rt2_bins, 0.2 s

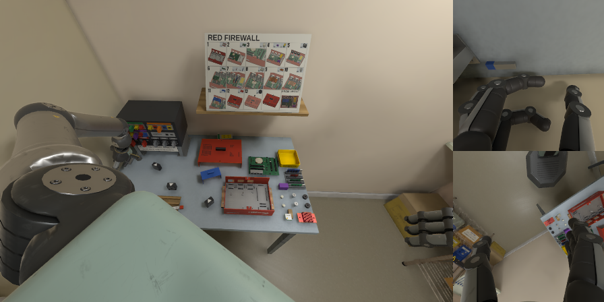R 384 -270 1329, 0 0 -100, 0 100 0, 126, tips 0 -75 145, 23 74 147, 0 74 147, -23 74 147. L 244 822 918, -17 44 -88, -93 -37 0, 119, tips 0 77 145, 23 13 127, 0 -59 146, -23 22 97. Base. Camera 118 45 1656, 53 36 -76, 56 -83 0

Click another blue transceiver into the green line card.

0 128 128 128 128 128 128 0 128 128 128 128 128 128 128 128 128 128 128 128 128 128 128 128 128 128 15 128 128 128 128 131 123 128 128 128 128 128 128 128 128 128
